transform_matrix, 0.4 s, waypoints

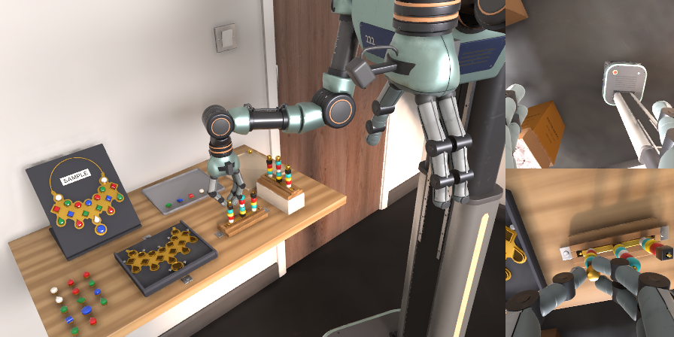R 461 -208 101, 0 0 -100, -98 -21 0, 7, tips 0 -12 146, 12 10 147, -12 13 147. L 349 385 495, 0 0 -100, 0 -100 0, 126, tips 0 75 145, 12 -74 147, -12 -74 147. Base. Camera 630 745 739, -22 -84 -49, -95 29 -8
right matrix: 0.213 -0.977 -0.003 0.461 -0.977 -0.213 0.000 -0.208 -0.001 0.003 -1.000 0.101; gripper: 0.007; thumb: 0.000 -0.012 0.146; index: 0.012 0.010 0.147; middle: -0.012 0.013 0.147
left matrix: 1.000 0.000 -0.002 0.349 0.000 -1.000 -0.001 0.385 -0.002 0.001 -1.000 0.495; gripper: 0.126; thumb: 0.000 0.075 0.145; index: 0.012 -0.074 0.147; middle: -0.012 -0.074 0.147
base: 0.000 0.000 0.000

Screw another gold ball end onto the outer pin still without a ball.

right matrix: 0.680 -0.733 0.000 0.448 -0.733 -0.680 -0.002 -0.252 0.001 0.001 -1.000 0.122; gripper: 0.017; thumb: 0.000 -0.017 0.145; index: 0.012 0.016 0.147; middle: -0.012 0.017 0.147
left matrix: 1.000 0.000 -0.001 0.349 0.000 -1.000 0.000 0.385 -0.001 0.000 -1.000 0.495
